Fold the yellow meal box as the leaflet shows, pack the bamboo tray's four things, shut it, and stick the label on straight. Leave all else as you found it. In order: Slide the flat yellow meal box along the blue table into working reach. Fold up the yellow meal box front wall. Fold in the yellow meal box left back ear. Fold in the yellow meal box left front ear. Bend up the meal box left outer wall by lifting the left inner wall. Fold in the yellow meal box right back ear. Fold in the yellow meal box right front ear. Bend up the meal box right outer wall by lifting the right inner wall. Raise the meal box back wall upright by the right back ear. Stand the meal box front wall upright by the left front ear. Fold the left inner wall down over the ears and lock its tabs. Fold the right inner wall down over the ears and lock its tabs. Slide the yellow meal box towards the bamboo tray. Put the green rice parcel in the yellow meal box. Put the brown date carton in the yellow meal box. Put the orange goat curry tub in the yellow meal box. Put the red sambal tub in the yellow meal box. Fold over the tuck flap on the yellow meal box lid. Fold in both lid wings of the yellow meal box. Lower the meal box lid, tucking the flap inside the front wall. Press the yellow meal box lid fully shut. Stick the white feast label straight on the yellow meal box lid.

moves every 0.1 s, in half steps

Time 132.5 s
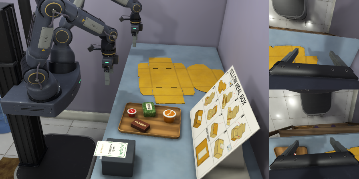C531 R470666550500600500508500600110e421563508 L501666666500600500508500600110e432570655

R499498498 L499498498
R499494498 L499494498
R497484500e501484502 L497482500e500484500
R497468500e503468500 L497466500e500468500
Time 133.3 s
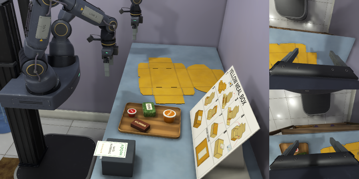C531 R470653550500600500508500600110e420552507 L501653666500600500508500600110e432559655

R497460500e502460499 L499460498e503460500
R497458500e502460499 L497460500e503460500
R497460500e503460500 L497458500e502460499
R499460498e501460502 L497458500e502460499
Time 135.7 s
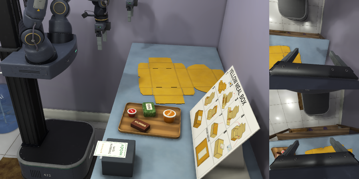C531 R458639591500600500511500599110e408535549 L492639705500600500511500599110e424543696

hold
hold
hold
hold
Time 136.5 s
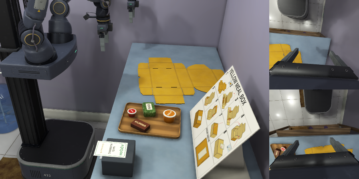C531 R461640589502600498506502600110e410536550 L495640703502600500510500600110e426543695

R601536463484462484460 L585546447500496483460
R597534463484462484460 L580544450500496483460
R594534463484462484460 L576544451501496480460
R595538464484462482460 L576548451499496478460
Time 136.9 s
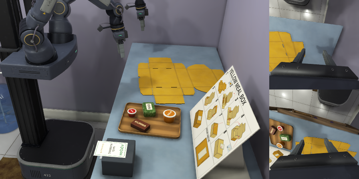C531 R484648581515598488478515596070e423542553 L514651692515599500507499600062e438550692

R593538466484462482460 L577546453499496481460
R596538466483462483460 L578546452499496481460
R599536467483462483460 L582542449501496480467
R599534467484460484460 L582538449501496480500
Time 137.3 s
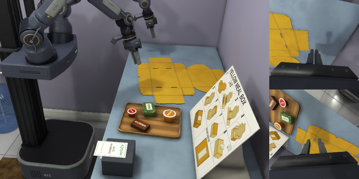C531 R505657573531594482454531584026e434551556 L532661681529596500504499600004e450560685

R596532466486462483500 L580536450501496480500
R599530467484462482500 L580538450499496478500
R598528469483462483500 L579538449499498478500
R600528468483462483500 L578542452501496480500
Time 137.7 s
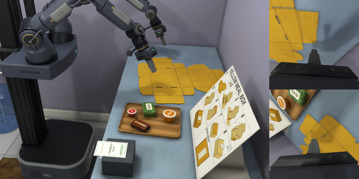C531 R530665565548586483436548560000e444561555 L552671668544590500501499600000e461571676

R600528468484460482500 L575548454499496481500
R598530469486460483500 L570556457499496481500
R595532472484462484500 L556568468501496480500
R595534472483462483500 L540574477501496480500
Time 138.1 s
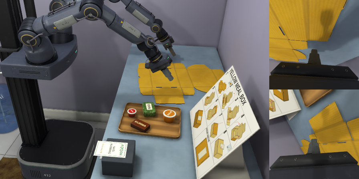C531 R552673559561578489428561533000e453577551 L566686660556583502497500600000e469589666

R590540475484462482500 L519546489
R587550477484462482500 L503516498
R570562482486462483500
R551568486487466485500
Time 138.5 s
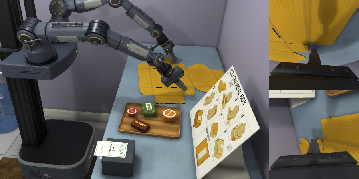C531 R569685554572570500430572504000e458603543 L568690659559581502497500600000e470595664

R525546487492480489500
R505516494
hold
hold
hold
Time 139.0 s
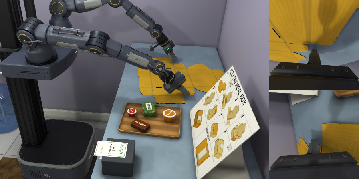C531 R571690553574567502433574498000e458614541 L568690659559581502497500600000e470595664

R497498500
hold
L496496501
hold
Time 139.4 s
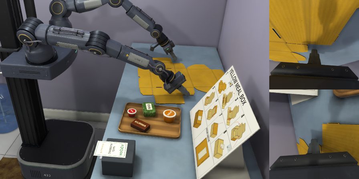C531 R572690553574567502433574498000e458615541 L568690659559581502497500600000e470595664

hold
hold
R496498501 L497500500
R496502501 L497504500
R497506500 L499508498
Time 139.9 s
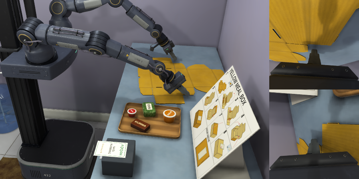C531 R571690553574567502433574498000e458615541 L568690659559581502497500600000e470595664

R497508500 L499508498
R496508498 L499508498
R496508501 L498506501
R496508501 L497508500
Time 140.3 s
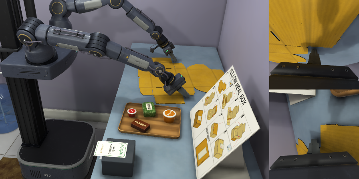C531 R572692553574567502433574498000e458617542 L568692659559581502497500600000e471597663

R497508500 L499508498
R496498501 L498496501
hold
hold
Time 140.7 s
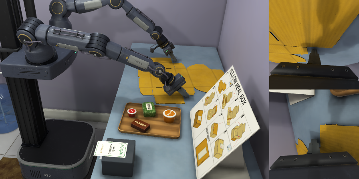C531 R572692553574567502433574498000e458617542 L568693659559581502497500600000e471597663

hold
hold
hold
R487498502 L488500496
R472500502 L477502495
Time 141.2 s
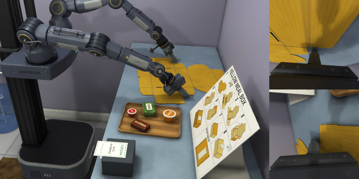C531 R571692553574567502433574498000e458616541 L567693659559581502497500600000e471596663

R454500501499500506500 L463502497500502503500
R440502501499502516500 L454502501500504510500
R433502503499504520500 L448502503500504514500
R435504505499504520500 L451502503499504516500
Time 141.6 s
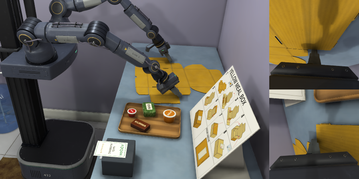C531 R562692553570572501428570499000e458602541 L560693659556583501498500600000e469590664

R435504505498502521500 L451502503499504516500
R435506505499502523500 L451502503500504514500
R432506504501504522500 L448502503500504514500
R433506503501504522500 L450502502500504514500
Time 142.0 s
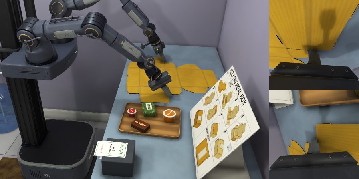C531 R547692554557582499418557501000e455593539 L548693659545589499502500600000e467584667

R435506505499504523500 L451502503500504514500
R435508505499504523500 L451502503500504514500
R435508505501502522500 L451502503500504514500
R433508506502502523500 L451502503500504514500
